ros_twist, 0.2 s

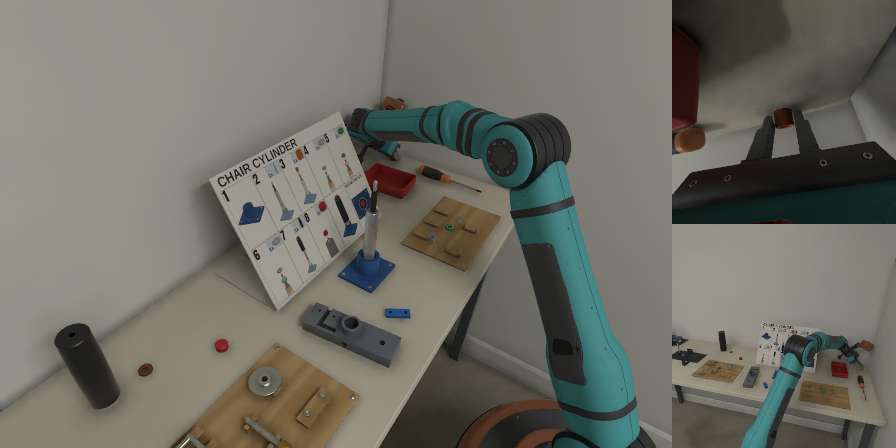R 961 -295 799, 9 -73 -68, 99 13 0, 28. Base. Camera 94 648 1455, 62 -51 -60, -62 -79 3

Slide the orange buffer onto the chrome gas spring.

twist: {linear: {x: 0.000, y: 0.000, z: 0.000}, angular: {x: 0.00, y: 0.00, z: 0.00}}
gripper: {position: 0.000}
cmd_vel: {linear: {x: 0.000, y: 0.000}, angular: {z: 0.00}}
